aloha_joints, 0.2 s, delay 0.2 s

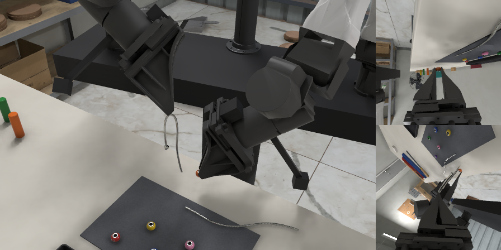R joints 30 10 110 17 52 -76, 418 -7 169, 15 80 -58, -80 -24 -54, 0. L joints 24 20 129 -12 51 -34, 399 52 43, 22 -79 -57, 96 27 0, 13. Camera 816 183 475, -74 -29 -61, -36 93 0
[0.421, 0.341, 2.257, -0.206, 0.888, -0.597, 0.17, 0.530, 0.171, 1.928, 0.297, 0.902, -1.320, 0.00]

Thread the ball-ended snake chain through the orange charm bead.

[0.421, 0.341, 2.257, -0.206, 0.888, -0.597, 0.15, 0.530, 0.171, 1.929, 0.297, 0.902, -1.320, 0.00]
